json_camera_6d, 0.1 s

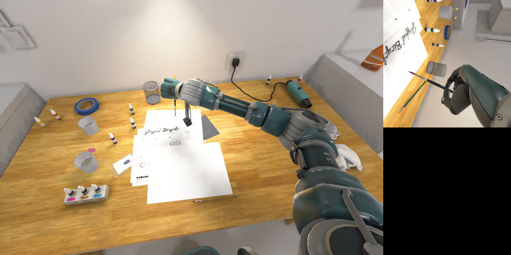R -74 -152 722, 11 -25 96, -99 -10 9, 0, tips 18 36 106, 19 53 108, 7 44 64, -10 42 58, -22 41 52. Base. Head -17 50. Camera 614, 0 -64 -77
{"arm": {"position": [-0.074, -0.152, 0.722], "rotation": [-0.071, 0.964, 0.257, -0.992, -0.096, 0.085], "gripper": 0.000, "thumb": [0.018, 0.036, 0.106], "index": [0.019, 0.053, 0.108], "middle": [0.007, 0.044, 0.064], "ring": [-0.010, 0.042, 0.058], "little": [-0.022, 0.041, 0.052]}, "base": [0.000, 0.000, 0.000], "head": [-0.297, 0.871]}

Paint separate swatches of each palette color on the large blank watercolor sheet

{"arm": {"position": [-0.076, -0.146, 0.721], "rotation": [-0.072, 0.968, 0.239, -0.992, -0.095, 0.086], "gripper": 0.000, "thumb": [0.018, 0.040, 0.104], "index": [0.020, 0.050, 0.106], "middle": [0.007, 0.044, 0.064], "ring": [-0.011, 0.043, 0.058], "little": [-0.021, 0.041, 0.052]}, "base": [0.000, 0.000, 0.000], "head": [-0.296, 0.871]}
